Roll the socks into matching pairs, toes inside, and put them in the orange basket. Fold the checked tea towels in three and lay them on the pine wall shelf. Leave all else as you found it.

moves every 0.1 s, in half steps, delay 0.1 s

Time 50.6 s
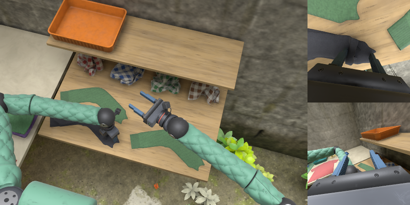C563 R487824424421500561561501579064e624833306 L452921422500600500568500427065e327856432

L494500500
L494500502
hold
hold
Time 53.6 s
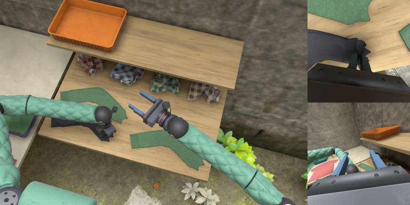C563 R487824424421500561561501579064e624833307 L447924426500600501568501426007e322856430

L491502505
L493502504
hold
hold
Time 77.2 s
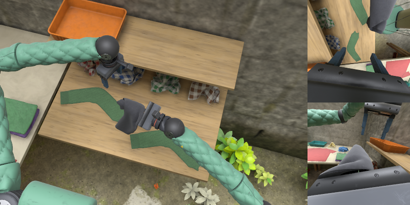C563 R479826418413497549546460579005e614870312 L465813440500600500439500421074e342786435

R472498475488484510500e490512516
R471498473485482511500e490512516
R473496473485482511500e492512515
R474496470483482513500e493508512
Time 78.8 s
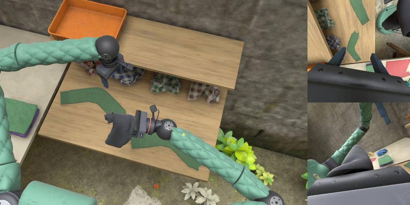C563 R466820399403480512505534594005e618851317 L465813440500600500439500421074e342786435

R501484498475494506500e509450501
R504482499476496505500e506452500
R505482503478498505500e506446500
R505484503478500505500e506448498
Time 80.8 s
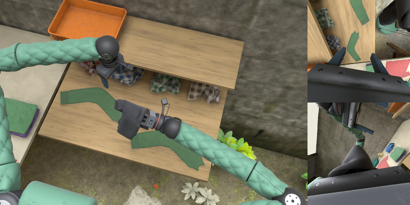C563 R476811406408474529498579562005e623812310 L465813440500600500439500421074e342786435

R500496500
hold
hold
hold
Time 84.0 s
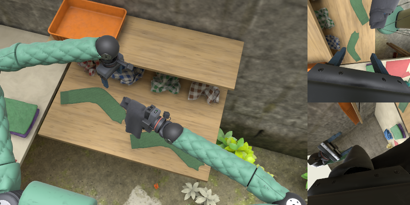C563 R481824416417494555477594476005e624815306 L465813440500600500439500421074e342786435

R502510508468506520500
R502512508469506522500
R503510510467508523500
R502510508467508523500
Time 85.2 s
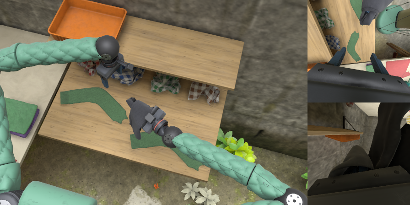C563 R486833422429502570435534432005e623806307 L465813440500600500439500421074e342786435

R504510505470506526500e500508508
R506508505473508527500
R505510503473508529500
R505508503476508530500
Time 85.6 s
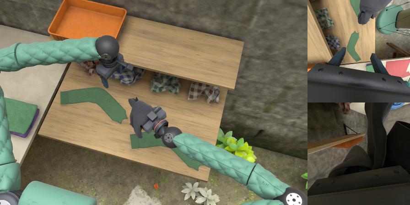C563 R488835423432504573428507431005e622806308 L464813440500600500439500421074e342786435

R503508503478508530500e501522510
R503508503476508530500e499518511
R503508503476508530500e502520508
R503510503476508530500
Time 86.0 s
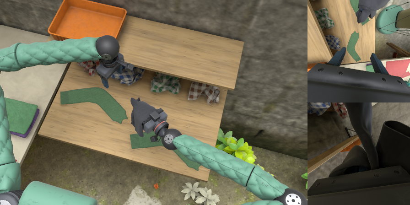C563 R489838424434503575425482436005e623810308 L465813440500600500439500421074e342786435

R502510501476508530500
R505510503476508530500
R505508503476506530500
R502510501476506530500
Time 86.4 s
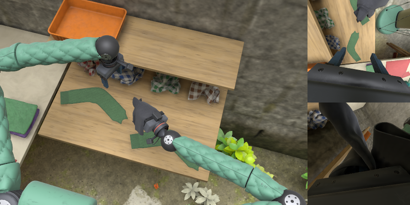C563 R491840425439503579430452447005e623815308 L465813440500600500439500421074e342786435

R502510501476508530500
R502508501478508530500
R504510499478508530500
R502506499480506525500
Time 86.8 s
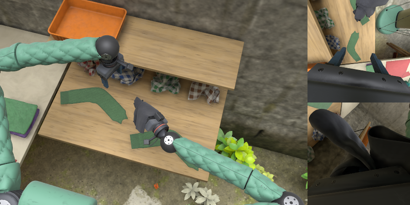C563 R492843426442504581439432459005e624820308 L465813440500600500439500421074e342786435

R502504499484504517500
R500500500492502509500
R498500499
hold
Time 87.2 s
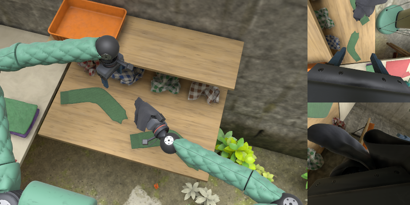C563 R493845426444505583450418471005e624822307 L465813440500600500439500421074e342786435

hold
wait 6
R495496497505498494500
R495498497509494487500e496494507
R495500497514492479500
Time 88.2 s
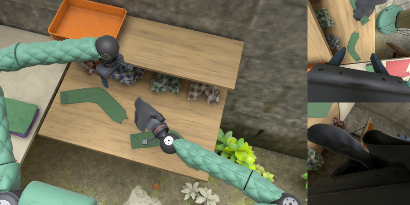C563 R493845426444505583449419470005e624823307 L465813440500600500439500421074e342786435

R493500498518490471500
R493500498520488469500
R493502498520486469500
R495504497520486469500
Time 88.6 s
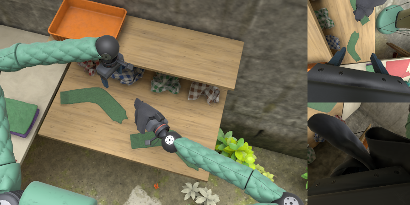C563 R492845426439506579438435457005e624819307 L465813440500600500439500421074e342787435

R493502498522488468500
R493502496520488469500
R493502496522488468500
R493502498522488468500
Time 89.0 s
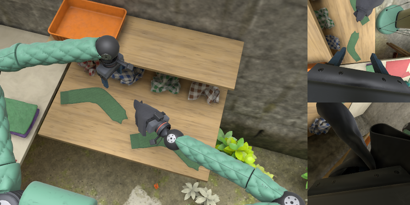C563 R491847426433508574431457442005e624816307 L465813440500600500439500421074e342787435

R493502498522486468500
R493502498522486470500
R493502496523486472500
R493500496525486473500
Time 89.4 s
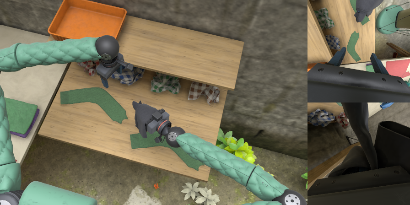C563 R491848426429512569430483431005e623813308 L464813440500600500439500421074e342787435

R495500497527484473500
R495502497528484475500
R493502496526484475500
R493502496526484475500
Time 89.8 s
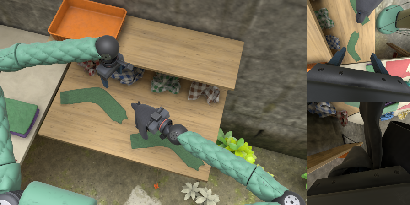C563 R490849425424513564437510423005e624817307 L465813440500600500439500421074e342787435

R493500496526484475500
R493500496525486473500
R493500496526486475500
R491500497528484475500
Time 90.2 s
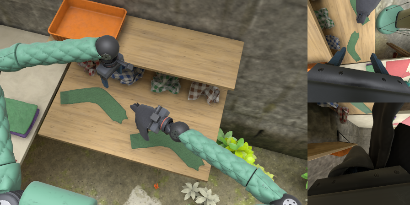C563 R489850425420516558450535421005e624824307 L465813440500600500439500421074e342787435

R493504496528484475500
R493502496528484477500
R493502496530482481500
R493502496530482481500
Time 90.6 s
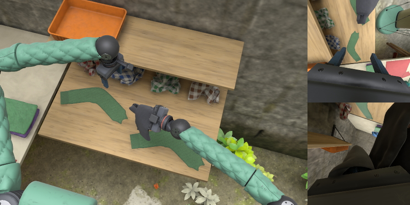C563 R489851425417520553465555424005e624833307 L465813440500600500439500421074e342787435

R493502496530482481500
R491500497530482481500
R493502496530482482500
R493502498530482482500
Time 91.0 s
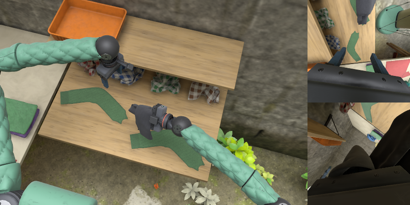C563 R488852424414521546483574435005e622844308 L465813440500600500439500421074e342787435

R494502495532482480500
R493502496530482481500
R495502497530482481500
R495502497530482481500e491518517
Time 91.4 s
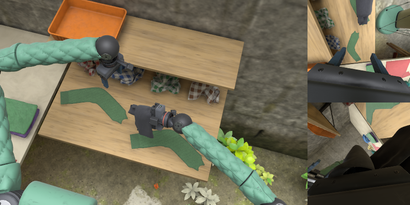C563 R487853424411524538504589455005e621850310 L465813440500600500439500421074e342787435

R495502497530482482500
R493500496531482484500
R493504496531480486500
R495500497534480488500
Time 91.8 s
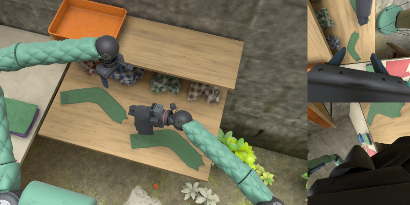C563 R487854423409527532520595476005e620853312 L465813440500600500439500421074e342786435

R495502497534480488500
R494502495532480488500
R494502495531480486500e487522521
R495502497531480486500
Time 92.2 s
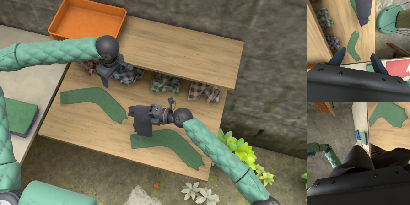C563 R486855423407528525530595503005e617859314 L465813440500600500439500421074e342786435

R495502497531480486500
R494504495532480488500
R494502495532480488500
R495500497526484490500e489512520
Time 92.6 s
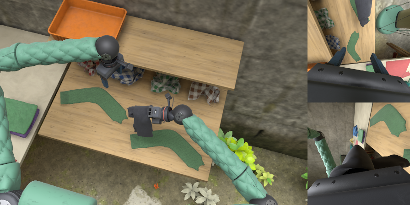C563 R486856423407531519536589529005e616863317 L464813440500600500439500421074e342786435

R496500499519488492500
hold
hold
R498496499502500499500
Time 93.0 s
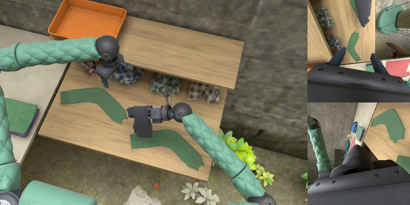C563 R485857422407534515537582544005e615864319 L465813440500600500439500421074e342786435

hold
hold
R498500499492502500500
R496502499483506499500
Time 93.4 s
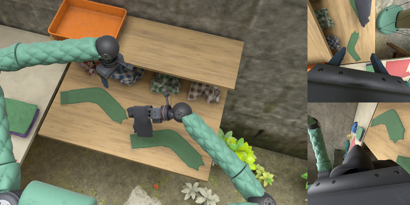C563 R485857422407534515537582544005e615864319 L465813440500600500439500421074e342786435

R494504500475510499500
R493506498468512499500
R493508498465512500500
R494508500464512498500
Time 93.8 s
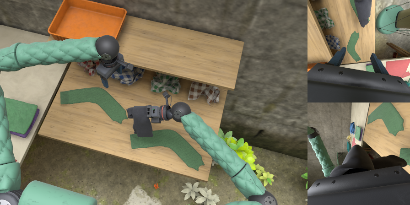C563 R485858423408537515540589524005e615861320 L465813440500600500439500421074e342786435

R494506500462512499500e501480516
R496506499462512499500
R496506499463514501500
R495506497465514500500
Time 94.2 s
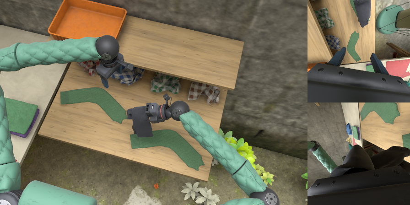C563 R484861423409541512541591496005e616857322 L465813440500600500439500421074e342786435

R495504497464512498500
R495502497462512499500
R496502499462512499500
R496502499463512501500e497484518
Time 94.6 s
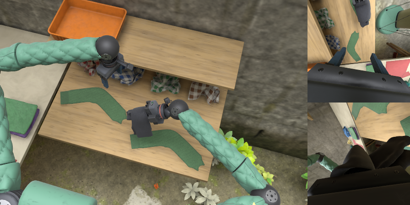C563 R484862423410544509539586468005e616853324 L465813440500600500439500421074e342786435

R495502497463514501500
R497500497463514501500
R497498497463514501500
R498496499465514500500
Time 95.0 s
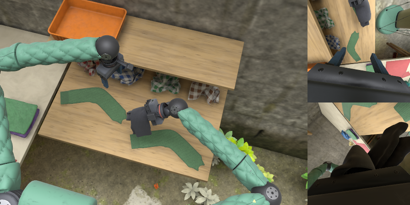C563 R483863423411545505534574442005e616849325 L465813440500600500439500421074e342786435

R498498499465516502500
R497496497465516502500
R497496497465518502500
R498496499465518502500e499488509
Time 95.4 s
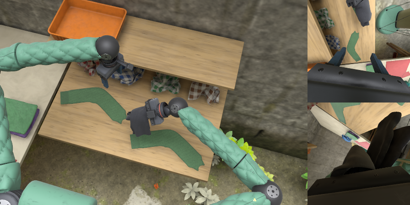C563 R483863423411545504526559424005e616847326 L465813440500600500439500421074e342786435

R498498499463518503500
R498496499463516503500
R497498497464516505500
R498496499466516504500
